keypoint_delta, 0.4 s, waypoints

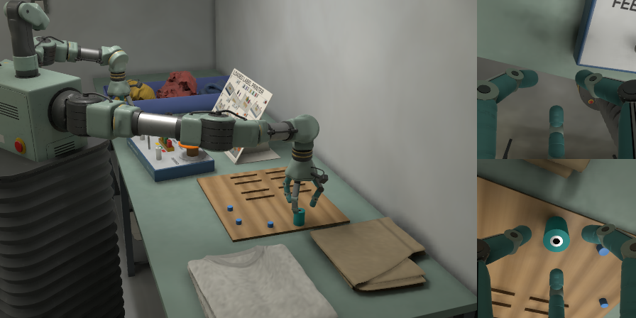R 186 788 1494, 0 100 0, -99 0 -15, 63, tips 0 -39 147, 34 20 147, -34 20 147. L -480 743 2181, 0 100 -1, 89 -1 -45, 48, tips 0 32 146, 27 -16 146, -28 -16 146. Base. Camera 866, 0 40 92, 100 0 0

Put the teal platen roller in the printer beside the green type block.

R500523500481500496518500502t500511500i492496500m509495500 L500500500t500499500i500499500m500500500 B500500500
